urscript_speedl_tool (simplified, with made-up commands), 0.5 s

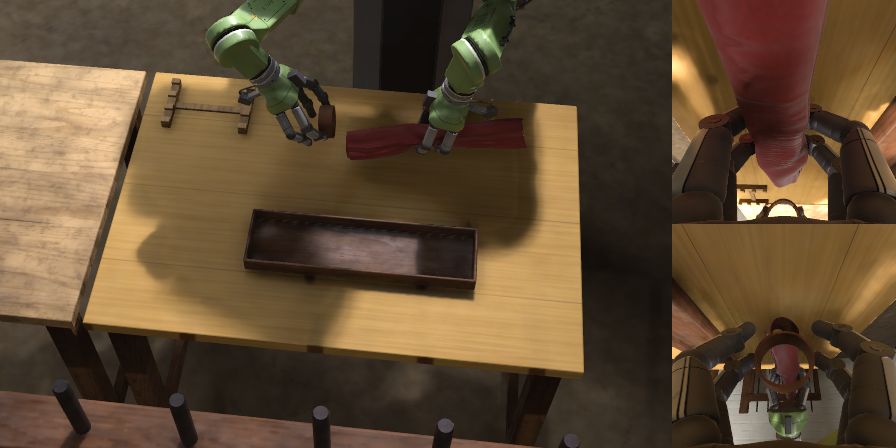R -51 1478 1247, 57 82 -5, 9 0 100, 53, tips 18 -34 147, 18 35 146, -18 36 147, -18 -36 147. L 169 1518 1230, -26 97 2, -9 0 -100, 3, tips 18 9 143, 18 -10 143, -18 -18 145, -18 14 144. Base. Camera 1589, -1 83 56, 100 1 0

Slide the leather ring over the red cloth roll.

right: speedl(in_tool([0.000, 0.000, 0.000, 0.00, 0.00, 0.00]), a=5)
right: rq_move(147)
right: set_thumb([0.000, 0.000, 0.000])
right: set_index([0.000, 0.000, 0.000])
right: set_middle([0.000, -0.002, -0.002])
right: set_ring([0.000, 0.002, -0.002])
left: speedl(in_tool([0.000, 0.000, 0.001, 0.00, 0.00, 0.00]), a=5)
left: rq_move(254)
left: set_thumb([0.000, 0.000, 0.000])
left: set_index([0.000, 0.000, 0.000])
left: set_middle([0.000, 0.000, 0.000])
left: set_ring([0.000, 0.000, 0.000])
set_base([0.000, 0.000, 0.000])
